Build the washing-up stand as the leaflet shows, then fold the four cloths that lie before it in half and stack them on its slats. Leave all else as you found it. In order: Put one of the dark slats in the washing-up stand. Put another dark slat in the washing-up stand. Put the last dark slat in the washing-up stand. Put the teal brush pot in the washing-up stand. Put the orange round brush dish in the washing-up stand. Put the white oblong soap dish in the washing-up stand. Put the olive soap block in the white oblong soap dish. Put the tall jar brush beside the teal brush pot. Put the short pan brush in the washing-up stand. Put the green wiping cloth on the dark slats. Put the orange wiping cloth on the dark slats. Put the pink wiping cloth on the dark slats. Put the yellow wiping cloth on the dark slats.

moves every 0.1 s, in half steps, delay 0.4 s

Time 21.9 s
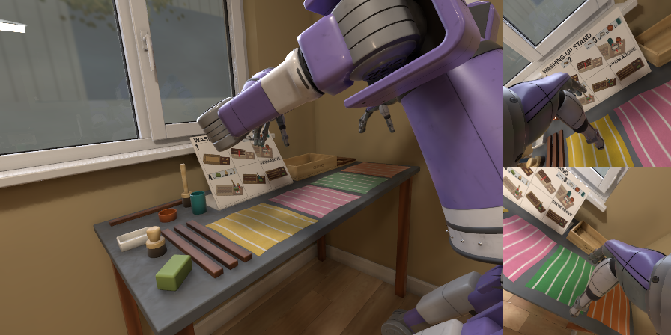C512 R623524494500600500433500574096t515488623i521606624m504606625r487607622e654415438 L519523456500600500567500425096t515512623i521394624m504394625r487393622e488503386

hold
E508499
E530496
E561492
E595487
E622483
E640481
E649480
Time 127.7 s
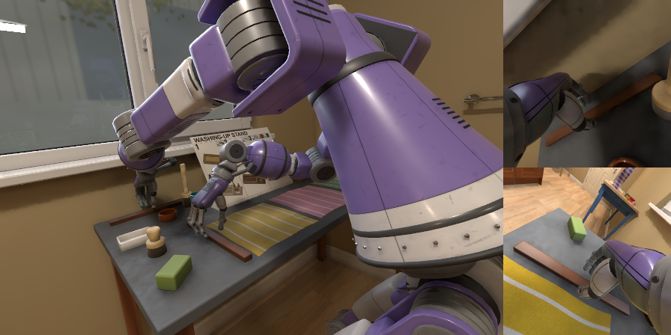C512 R470574404500600500425500434036t515522624i521572625m504572626r488573622e555542442 L401574466500600500567500426034t515477624i521429625m504429625r488428622e444504381

hold
hold
L500500500
hold
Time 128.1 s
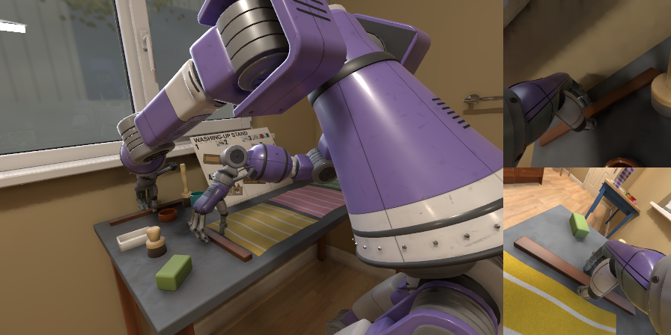C512 R470577403500600500425500434036t515522624i521572625m504572626r488573622e556543442 L401577466500600500567500425034t515477624i521429625m504429625r488428622e446506382

Rt500502500i500498500m500496499r500497500 Lt500498500i500503500m500503500r500503500
Rt500504500i500496500m500494499r500495500 Lt500496500i500505500m500505500r500505500
Rt500504500m500495500r500495500 Lt500496500i500505500m500505500r500505500
Rt500504500i500496500m500496500r500495500 Lt500496500i500505500m500505500r500505500
Rt500503500i500496500m500496500r500495500 Lt500496500i500505500m500505500r500505500
Rt500503500i500496500m500495500r500495500 Lt500496500i500505500m500505500r500505500
Rt500504500i500496500m500495500r500495500 Lt500499500i500501500m500501500r500506500
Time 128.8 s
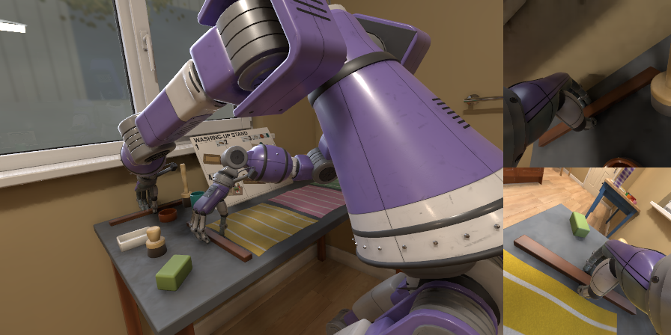C512 R470578404500600500425500434031t515523624i521570625m504569625r488570622e556543442 L401578466500600500566500425030t515476624i521431625m504431625r488431622e446507382

Rt500499500i500496500m500501500r500494500 Lt501493498i500503499m500501499r500501499
Ri500496500r500500499 Lt501486496i500506498m500502498r500502499
Rt500503499i500501500m500498499r500498499 Lt502482494i499508497m500504498r500503499
Rt500511498i500499499m500496499 Lt501483495i499509497r500502499
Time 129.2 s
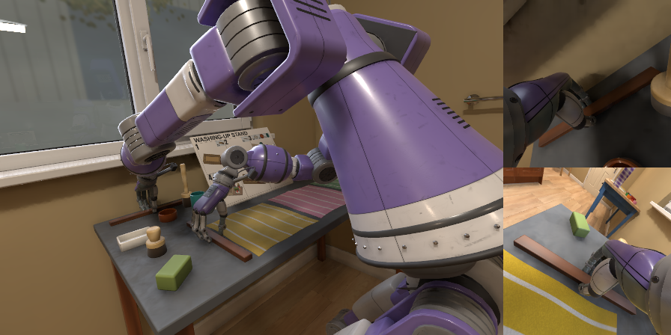C512 R470577404500600500425500434023t515527624i521565625m504564625r488564622e556543442 L401578466500600500566500425022t515473625i521436626m504436626r488436622e446507382

Rt501517496i499495498m500494498 Li499510497m500505498r500503499
Rt501519495i499491497m500494498r500497499 Li500511497
Rt501517495
Rr500496499
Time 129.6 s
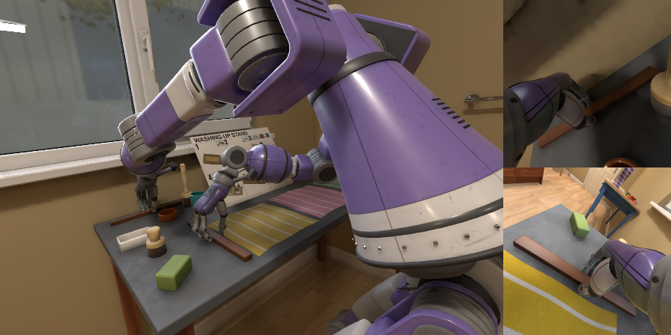C512 R470577404500600500425500434023t515525624i521563625m504564625r488562622e556543442 L401578466500600500566500425020t515471624i521437625m504436625r487437622e446507382

hold
hold
R500494500r501496499 L500496500
R500488500 L500490500
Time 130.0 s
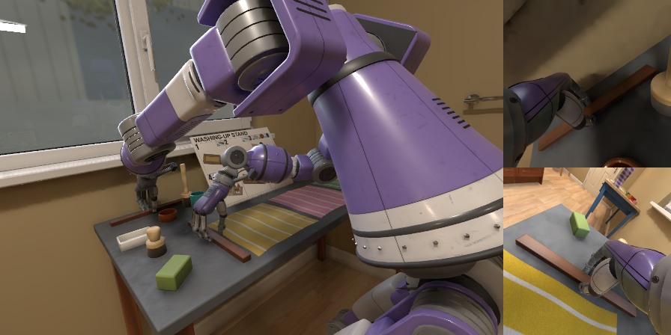C512 R470578404500600500425500434019t515528624i521563625m504562625r487562622e556543442 L401578466500600500566500425019t516471624i521437625m504437625r487438622e446507382

R499474498 L499480498
R499462498 L501472497
R500446500 L494466491500498500500t499484495m501505499
R500438500 L488466485
R501434504502500499500 L478470477e480480476
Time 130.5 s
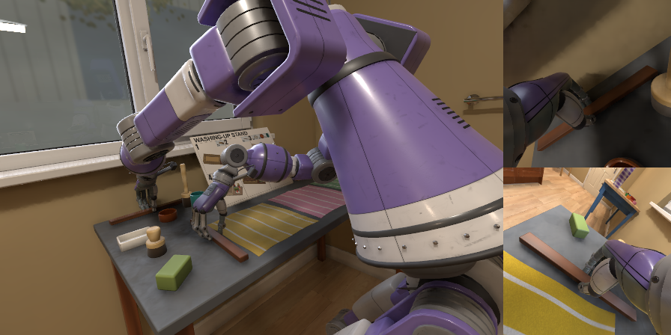C512 R470576404500600500425500434019t516528624i521563625m504562625r488561622e556543442 L401576466500600500566500425019t516471624i521437625m504437625r487438622e446506382

R506440509501504497500t498517495 L473480470e481484475
R516452519499510498500 L467484466e483488472
R530466531500518500500 L467486466
R539478543500524500500 L473484465
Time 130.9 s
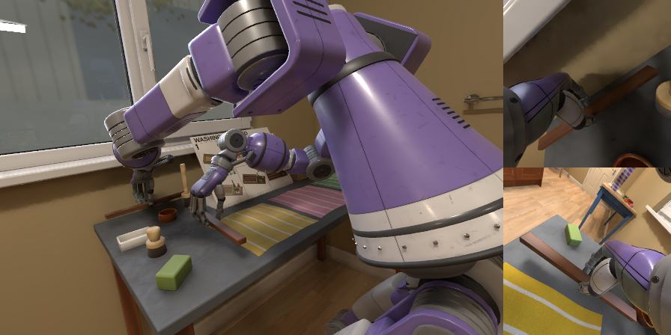C512 R470564404500600500425500434019t516528624i521563625m504562625r488561622e553541444 L400569464500600500567500426019t516471624i521437625m504437625r487438622e442504378

R540484546500526500500 L485480467
R543488549500526500500 L496478467
R546488551499526498500 L508476467
R544486551501528497500 L521474466
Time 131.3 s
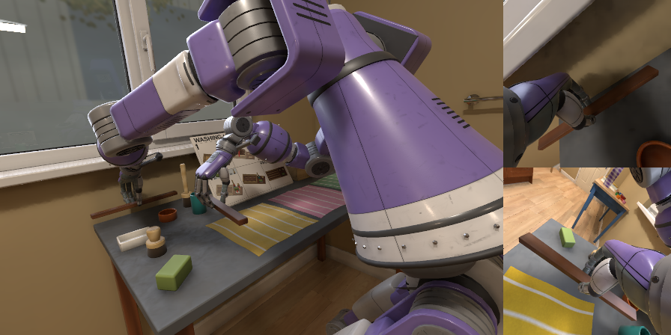C512 R475554409500600500419500442019t516528624i521563625m504562625r488561622e553539447 L393566456500600500567500426019t516471624i521437625m504437625r487438622e438501372

R544486551502528499500 L526472468499500498500
R543486549500528500500 L528472467
R543486549500528500500 L529472469
R543486549500526500500 L531472468
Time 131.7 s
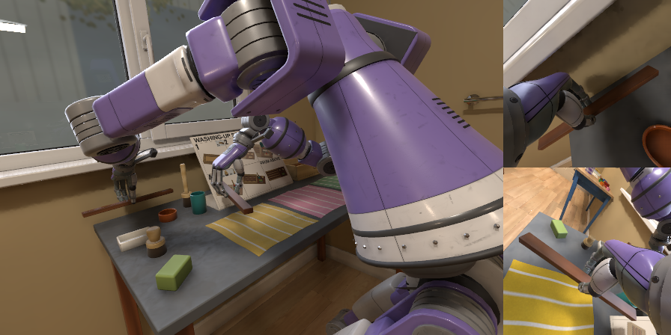C512 R484551419500600500409500459019t516528624i521563625m504562625r488561622e565540451 L393561449500600500567501426019t515471624i521437625m504437625r487438622e435499363

R543488549499526498500e548496507 L531472468
R538488547501528497500 L531476468e493482462
R530490544502528499500 L531478468
R518492540500528500500 L534482467
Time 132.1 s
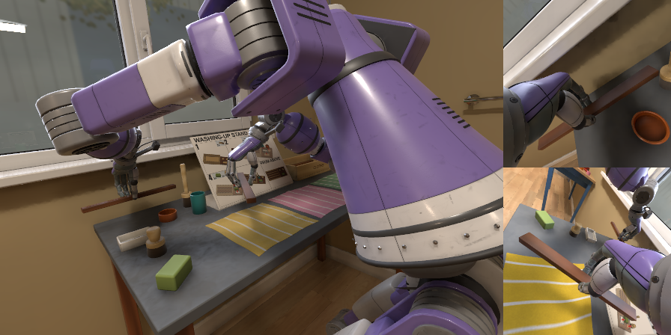C512 R494548430500600500402500479019t516528624i521563625m504562625r488561622e576539454 L399555442500600500567500426019t515471624i521437625m504437625r487438622e432496352

R508494536500528500500t497517495i500492498 L537486468
R504496533502528499500 L537486468
R502498532502528499500 L537486468
R500498532500530500500 L536486466
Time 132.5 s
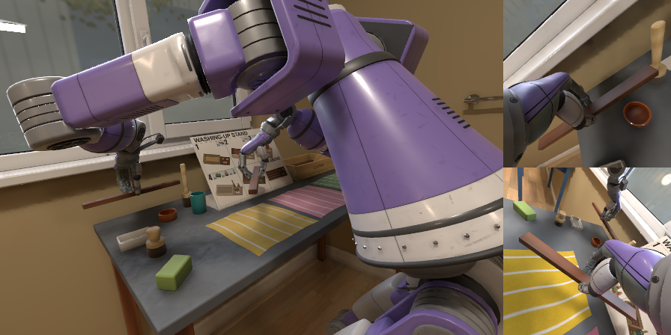C512 R502546440500600500400500500019t516528624i521563625m504562625r488561622e586538455 L406550435500600500567500426019t515471624i521437625m504437625r487438622e431493343

R502496532500530500500 L537488468
R502496532500528500500 L537488468t498484495m500505498r501503499
R502498532500528500500 L537486468
R503498533502528499500 L538486466
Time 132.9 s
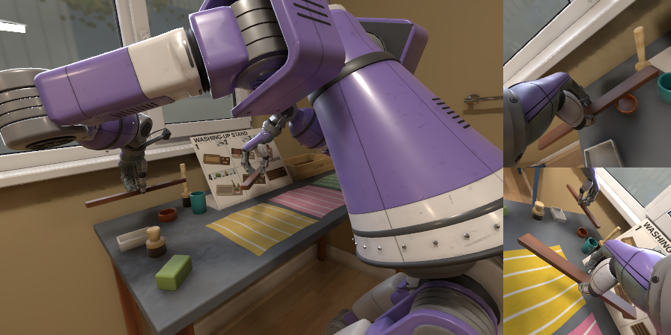C512 R502545448500600500402500521019t515528624i521563625m504562625r488561622e587538455 L414547428500600500567500426019t515471624i521437625m504437625r487438622e431492335

R502496532502528499500 L538486466e504482473
R499496530500528500500 L535486469
R500496532500530500500 L537486468
R503496533500530500500 L539488467
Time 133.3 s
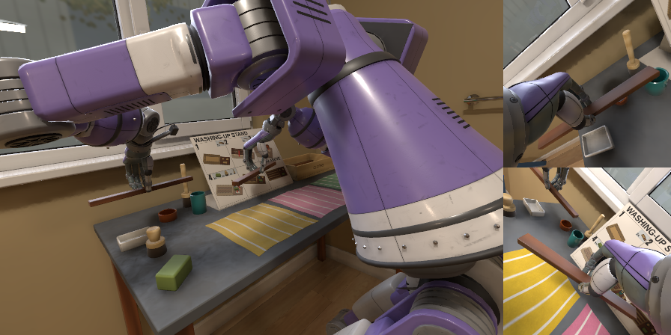C512 R503545455500600499409500542019t515528624i521563625m504562625r488561622e586539454 L422544421500600500567500426019t515471624i521437625m504437625r488438622e432490328

R504496531500528500500 L535488469
R501498525502522499500 L530488473
R499498520502518499500 L524490480
R499498513500512500500 L516494487
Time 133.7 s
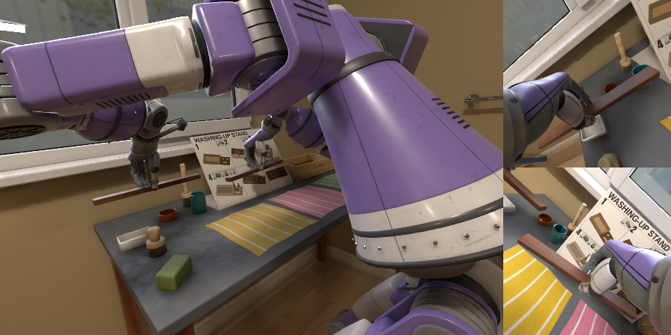C512 R503544462500600499421500561019t515528624i521563625m504562625r488561622e584539454 L430541414500600500567500426019t515471624i521437625m504437625r488438622e433487321

R499500509500508500500 L510496492
R501500504
hold
R500500500 L500500500
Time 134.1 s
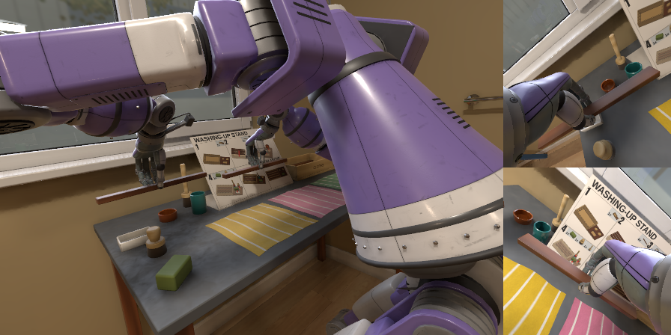C512 R504543467500600500431500573019t515528624i521563625m504562625r488561622e581539454 L436539409500600500567500426019t515471624i521437625m504437625r488438622e434486316

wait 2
B500498500
B500496500
B500493500
B500490500
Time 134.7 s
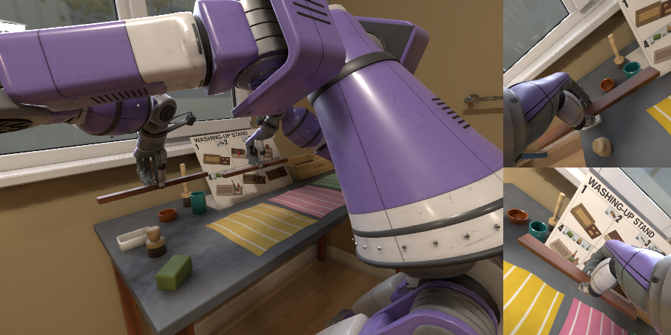C512 R504544468500600500433500574019t515528624i521563625m504562625r488561622e581539454 L437538408500600500567500426019t515471624i521437625m504437625r488438622e435486316

B500487500
B500485500
Lt500484496 B500482500
B500479500
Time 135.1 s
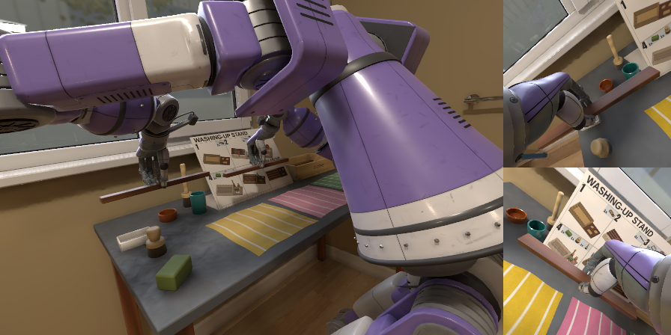C512 R505544469500600500433500574019t515528624i521563625m504562625r488561622e582539455 L438538409500600500567500426019t515471624i521437625m504437625r488438622e436486317

B500477500
B501475500
B501473500
B500471500
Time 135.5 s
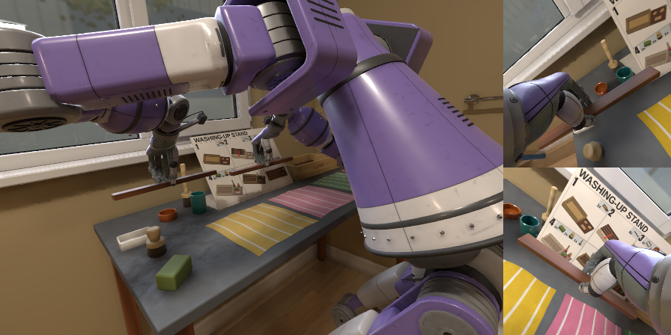C512 R510544474500600500433500574019t515528624i521563625m504562625r488561622e586539459 L443538414500600500567500426019t515472624i521437625m504437625r488438622e441486321

B500468500
B500466500
B500466500
B500464500
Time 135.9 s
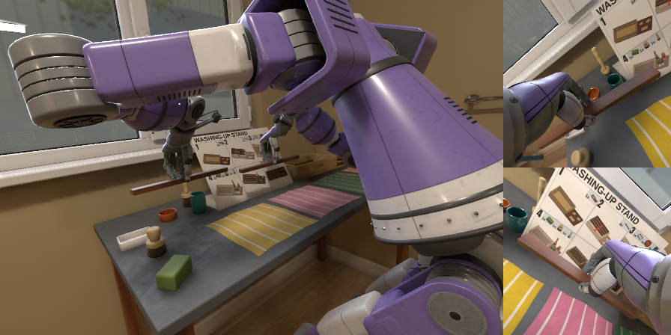C512 R518544481500600500433500574019t515528624i521563625m504562625r488561622e594539467 L451538422500600500567500426019t515472624i521438625m504437625r488438622e448486328

B500463500
B501461500
B501461500
B500460500
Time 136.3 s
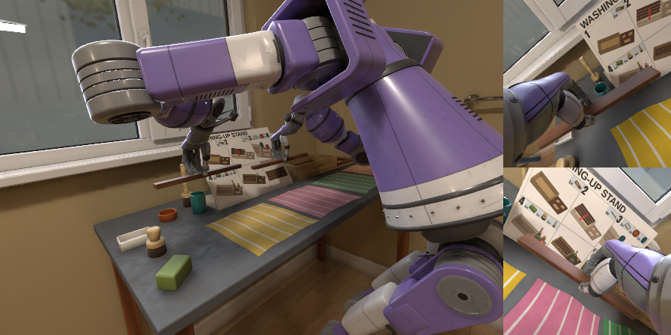C512 R529544491500600500433500574019t515528624i521563625m504562625r488561622e605539476 L462538431500600500567500426019t515472624i521438625m504437625r488438622e459486338

B500460500
B500460500
B500460500
B501460500
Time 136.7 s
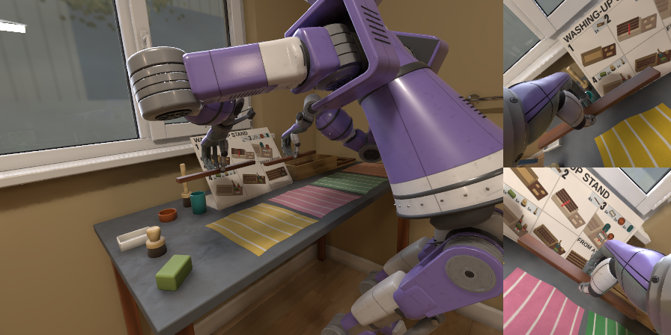C512 R541544503500600500433500574019t515528624i521563625m504562625r488561622e617539488 L475538443500600500567500426019t515472624i521438625m504437625r488438622e471486349

B501461500
B500462500
B500463500
Lt501483495i500509497m500504499 B500464500
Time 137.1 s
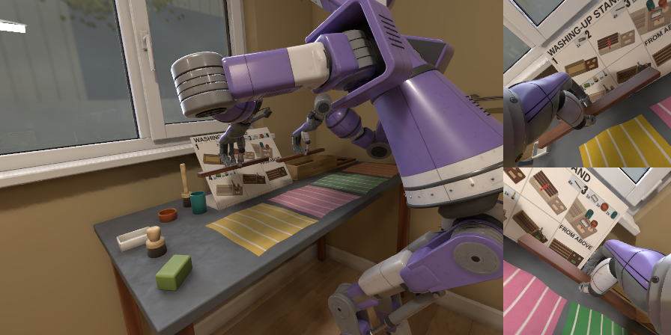C512 R554544514500600500433500574019t515528624i521563625m504562625r488561622e630539499 L487538455500600500567500426019t515472624i521438625m504437625r488438622e484486361

B500464500
B500466500
Rm501494498r500496498 B501468500
B501470500
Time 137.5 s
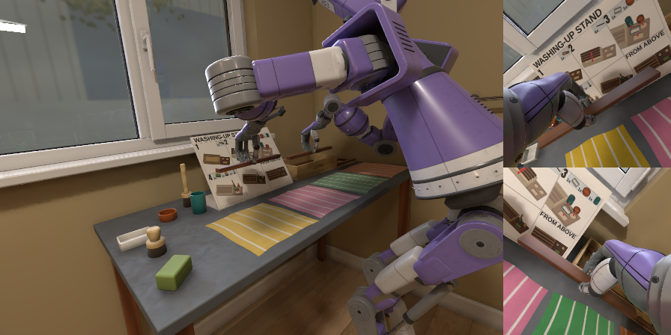C512 R566544526500600500433500574019t515528624i521563625m504562625r488561622e642539511 L500538466500600500567500426019t515472624i521438625m504437625r488438622e496486372

B500472500
B500474500
B500477500
B500479500
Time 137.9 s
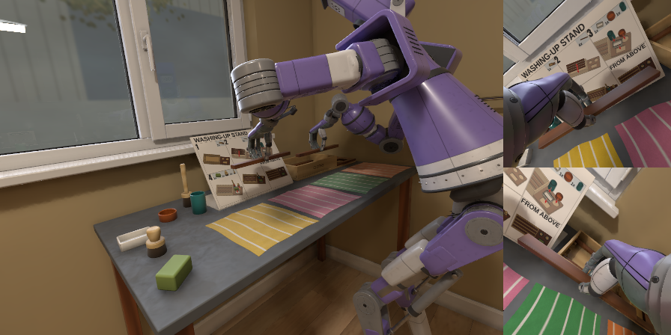C512 R577544536500600500433500574019t515528624i521563625m504562625r487561621e653539521 L510538476500600500567500426019t515472624i521437625m504437625r488438622e507486382

B500481500
B500484500
B500487500
B500490500
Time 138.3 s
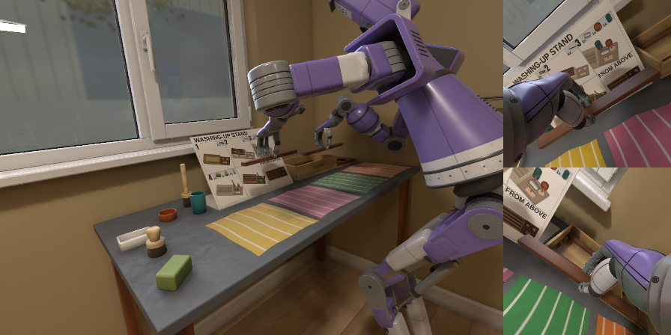C512 R585544543500600500433500574019t515528624i521563625m504562625r487561621e661539529 L519538483500600500567500426019t515472624i521437625m504437625r488438622e515486390

B500492500
B500495500
hold
hold
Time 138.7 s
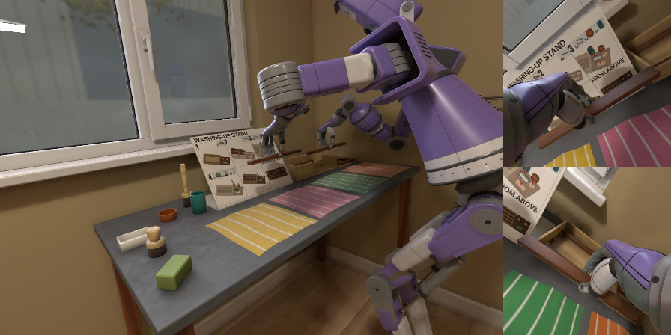C512 R590544548500600500433500574019t515528624i521563625m504562625r487561621e667539533 L523538488500600500567500426019t515472624i521437625m504437625r488438622e521486395

hold
hold
hold
hold
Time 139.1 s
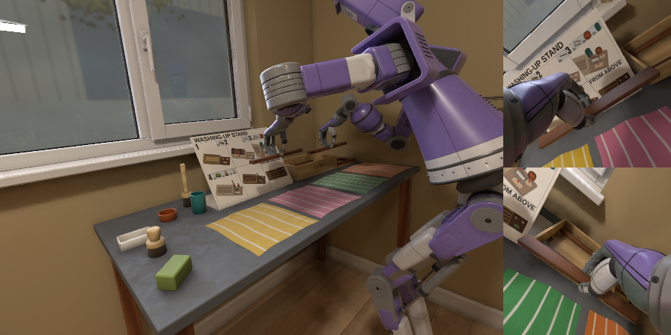C512 R592544549500600500433500574019t515528624i521563625m504562625r487561621e668539535 L525538489500600500567500426019t515472624i521437625m504437625r488438622e522486397

hold
E499500
E485499
E456497
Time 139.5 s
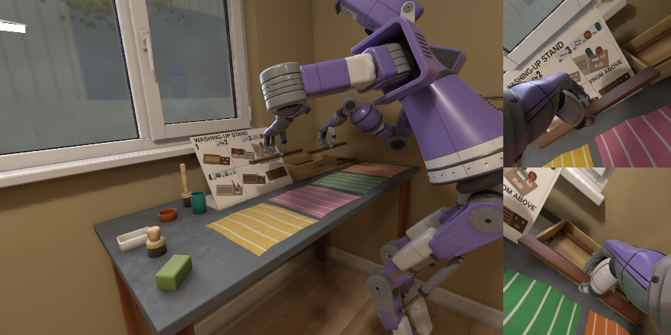C512 R591544549500600500433500574019t515528624i521563625m504562625r487561621e668539535 L525538489500600500567500426019t515472624i521437625m504437625r488438622e522486396

E422495
E393493
E380492
E383492
E404494
E439496
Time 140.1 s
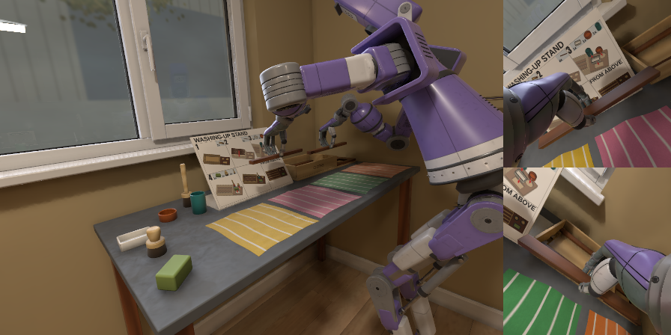C512 R591544549500600500433500574019t515528624i521563625m504562625r487561621e668539535 L525538489500600500567500426019t515472624i521437625m504437625r488438622e522486396

hold
hold
Ri500493498r500497499
hold
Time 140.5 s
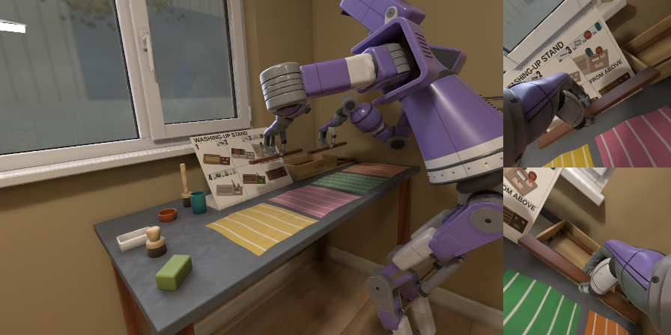C512 R591544549500600500433500574019t515528624i521563625m504562625r487561621e668539535 L525538489500600500567500426019t515472624i521437625m504437625r488438622e522486396

hold
hold
R496500503
R491502509
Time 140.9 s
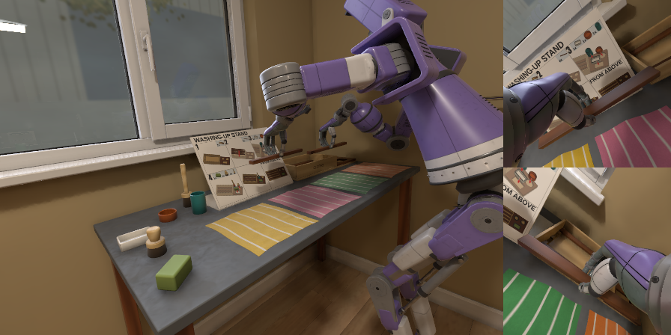C512 R591544549500600500433500574019t515528624i521563625m504562625r487561621e668539535 L525538489500600500567500426019t515472624i521437625m504437625r488438622e522486396

R483504516498502499500
R475504524
R466506535498502499500
R458508542497504496500
R455508543497504496500
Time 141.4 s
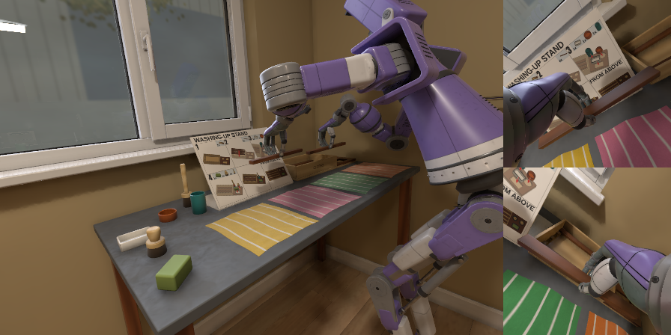C512 R590544550500600499433501574019t515528624i521563625m504562625r487561621e668539535 L525538489500600500567500426019t515472624i521437625m504437625r488438622e522486396

R457508544498504499500
R457508544498504499500
R457512544498504499500
R462522537498504499500
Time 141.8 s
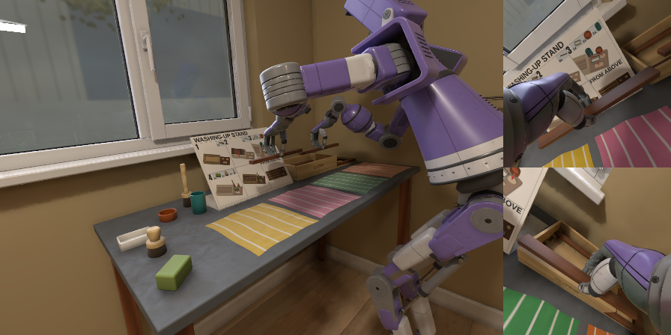C512 R582546558503600497435504576019t515528624i521563625m504562625r487561621e661538537 L525538489500600500567500426019t515472624i521437625m504437625r488438622e522486397

R473530529
R482534518
R490534511
R497526507
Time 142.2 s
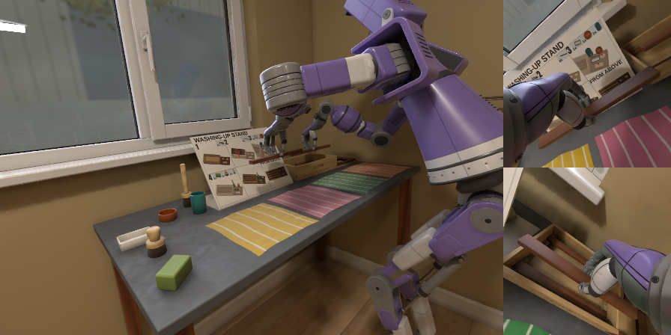C512 R573548567504600495437507578019t515528624i521563625m504562625r487561621e653534539 L525538489500600500567500426019t515472624i521437625m504437625r488438622e522486397

R498516504
R499506502
hold
hold
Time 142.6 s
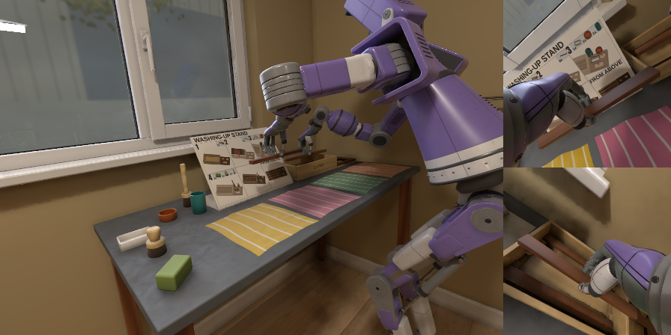C512 R570555571504600494438507578019t515528624i521563625m504562625r487561621e650535539 L525538489500600500567500426019t515472624i521437625m504437625r488438622e522486397

R500500500
hold
R500502500498498499500
R501502498497496501500
R501502498499494502500
R501504498499494502500
R500510500497496501500
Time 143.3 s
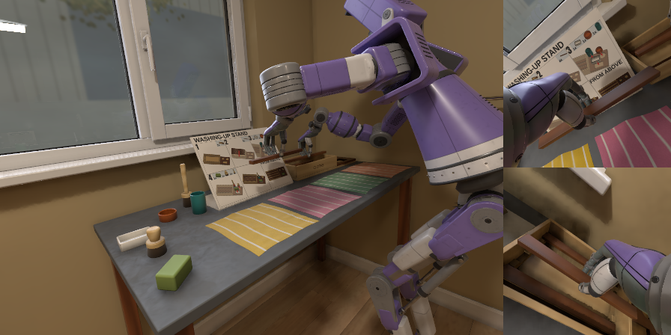C512 R569557571504600495438506578019t515528624i521563625m504562625r487561621e651535538 L525538489500600500567500426019t515472624i521437625m504437625r488438622e522486396

R502514501
R500516500500498500500
R500518500
R500518500
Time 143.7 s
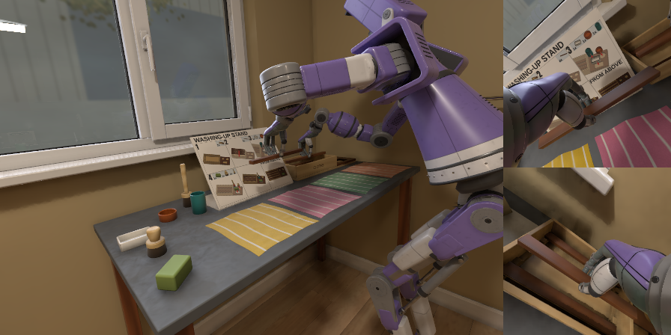C512 R569558571503600494435507576019t515528624i521563625m504562625r487561621e652535538 L525538489500600500567500426019t515472624i521437625m504437625r488438622e522486396

R500516500
R500516500
R500518500
R500518500
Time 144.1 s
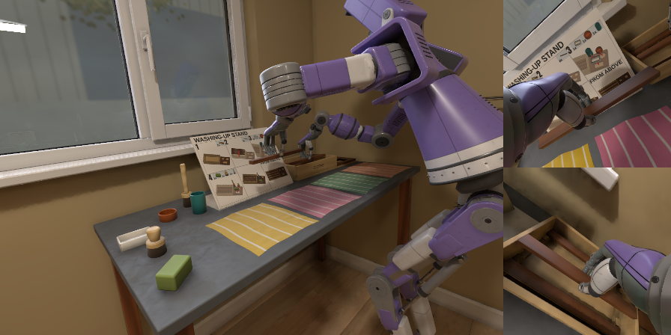C512 R570561571503600493434507574019t515528624i521563625m504562625r487561621e653536538 L525538489500600500567500426019t515472624i521437625m504437625r488438622e522486396

R500518500
R501514498
R500510500
R500506500
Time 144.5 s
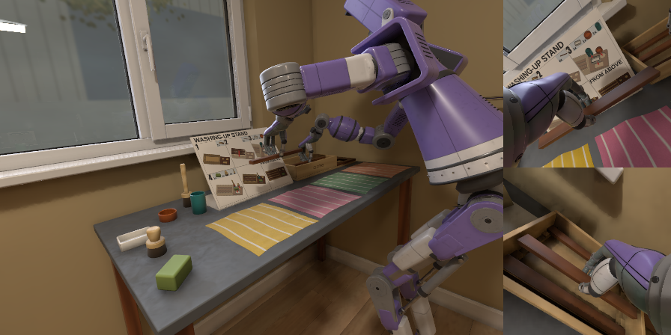C512 R570565571503600493434507575019t515528624i521563625m504562625r487561621e654537537 L525538489500600500567500426019t515472624i521437625m504437625r488438622e522486396

R500504500
R500502500
hold
hold
